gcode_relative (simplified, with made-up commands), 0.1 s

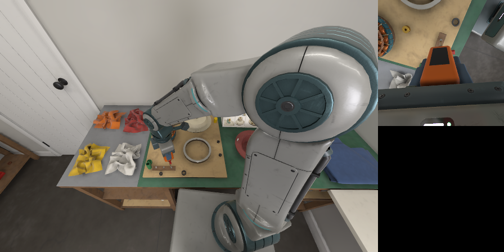R 284 284 184, 0 0 -100, -86 -51 0, 42. Base. Camera 0 158 717, 64 7 -77, 10 -99 0

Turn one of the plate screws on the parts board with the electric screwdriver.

G91 G1 X0.0 Y0.5 Z-0.8 A0.0 B0.0 C0.0 S31.8
